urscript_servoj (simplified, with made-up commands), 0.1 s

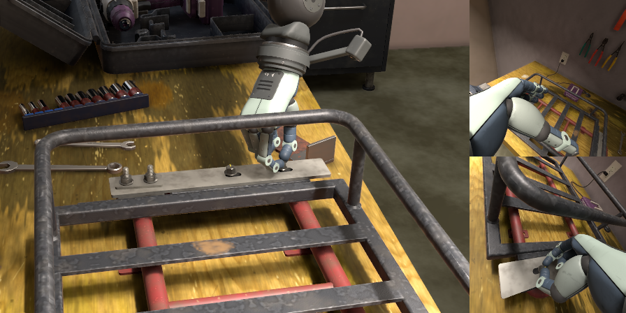R joints 138 13 9 109 -5 -3 -18, 523 -136 978, -14 16 -98, 95 31 -8, 0, tips 12 31 91, 16 46 93, 6 38 53, -8 35 47. L joints 158 49 66 102 57 -16 30, 516 160 1351, 33 -78 -53, -86 -48 17, 81, tips 13 10 103, 18 -89 104, 3 -89 105, -11 -90 102. Torso joints 756. Camera 1046 505 1470, -50 -71 -50, -83 56 2
right: servoj([2.4159, 0.2278, 0.1608, 1.9061, -0.0939, -0.0521, -0.3171])
right: rq_move(255)
right: set_thumb([0.012, 0.031, 0.091])
right: set_index([0.016, 0.046, 0.093])
right: set_middle([0.006, 0.038, 0.053])
right: set_ring([-0.008, 0.035, 0.047])
left: servoj([2.7537, 0.8496, 1.1437, 1.7882, 0.9881, -0.2733, 0.5316])
left: rq_move(0)
left: set_thumb([0.013, 0.010, 0.103])
left: set_index([0.018, -0.089, 0.104])
left: set_middle([0.003, -0.089, 0.105])
left: set_ring([-0.011, -0.090, 0.102])
set_torso([0.756])

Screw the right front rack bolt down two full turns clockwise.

right: servoj([2.4066, 0.2236, 0.1618, 1.8975, -0.0867, -0.0602, -0.3064])
right: rq_move(254)
right: set_thumb([0.020, 0.055, 0.071])
right: set_index([0.022, 0.022, 0.071])
right: set_ring([-0.009, 0.036, 0.047])
left: servoj([2.7529, 0.8479, 1.1436, 1.7861, 0.9877, -0.2737, 0.5314])
